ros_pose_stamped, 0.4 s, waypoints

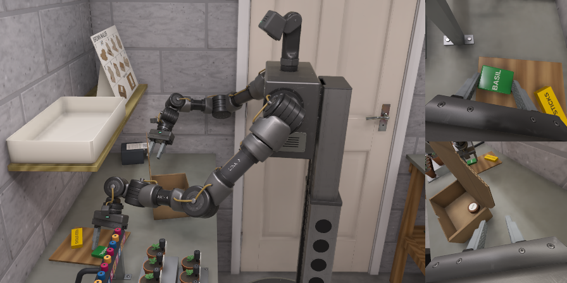R 608 -156 135, 19 73 -65, 96 -27 -2, 40. L 637 389 27, 10 49 -87, 98 -19 0, 69. Camera 141 1475 871, 11 -92 -37, -99 -13 1
right_pose: {position: {x: 0.6077, y: -0.1564, z: 0.1345}, orientation: {x: -0.727, y: -0.545, z: -0.327, w: 0.258}}
right_gripper: {position: 0.0402}
left_pose: {position: {x: 0.6369, y: 0.3888, z: 0.0268}, orientation: {x: -0.744, y: -0.616, z: -0.200, w: 0.164}}
left_gripper: {position: 0.0691}

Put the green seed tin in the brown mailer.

right_pose: {position: {x: 0.6077, y: -0.1563, z: 0.1345}, orientation: {x: -0.727, y: -0.545, z: -0.327, w: 0.258}}
left_pose: {position: {x: 0.6306, y: 0.3891, z: 0.0499}, orientation: {x: -0.759, y: -0.590, z: -0.225, w: 0.160}}
left_gripper: {position: 0.0638}
